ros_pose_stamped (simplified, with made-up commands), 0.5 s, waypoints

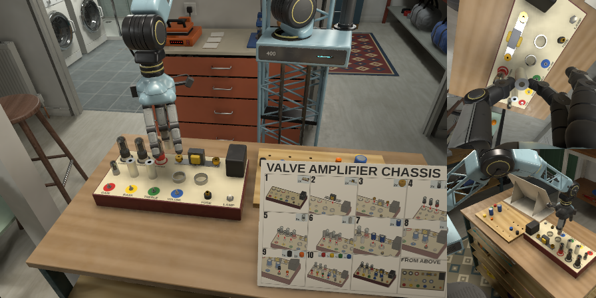R 723 -265 210, 4 4 -100, 85 52 6, 19, tips 0 -23 175, 30 95 176, 0 20 177, -30 95 177. Base. Camera 1363 160 708, -74 -29 -61, -33 94 -5
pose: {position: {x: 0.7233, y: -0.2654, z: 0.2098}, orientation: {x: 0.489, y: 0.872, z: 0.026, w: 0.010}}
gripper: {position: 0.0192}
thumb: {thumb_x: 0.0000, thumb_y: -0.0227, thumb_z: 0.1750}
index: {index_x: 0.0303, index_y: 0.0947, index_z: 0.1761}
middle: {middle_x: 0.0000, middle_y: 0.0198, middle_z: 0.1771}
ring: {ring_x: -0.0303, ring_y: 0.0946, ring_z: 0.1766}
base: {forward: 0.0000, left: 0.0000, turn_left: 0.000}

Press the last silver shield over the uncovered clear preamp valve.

pose: {position: {x: 0.7807, y: -0.4192, z: 0.2021}, orientation: {x: 0.361, y: 0.932, z: 0.026, w: 0.008}}
gripper: {position: 0.0043}
thumb: {thumb_x: 0.0000, thumb_y: 0.0018, thumb_z: 0.1645}
middle: {middle_x: 0.0000, middle_y: -0.0167, middle_z: 0.1586}
ring: {ring_x: -0.0303, ring_y: 0.0942, ring_z: 0.1767}
base: {forward: -0.0001, left: 0.0000, turn_left: 0.000}
